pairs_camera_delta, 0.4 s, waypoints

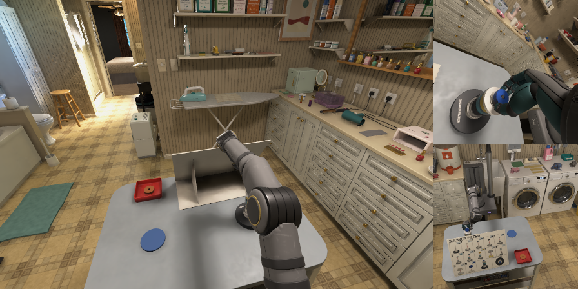R 140 166 729, 0 86 51, 92 20 -33, 26, tips 10 19 104, 19 59 105, 3 57 105. Base. Camera 1538, 0 -86 -51

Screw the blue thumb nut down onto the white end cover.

position x=-1 y=+0 z=+0 rotation rx=-0.2 ry=+0.1 rz=-0.1 grip=+9 thumb thumb_x=+2 thumb_y=-4 thumb_z=+0 index index_x=+0 index_y=+5 index_z=+0 middle middle_x=+0 middle_y=+5 middle_z=+0 | base forward=+0 left=+0 turn_left=+0.0
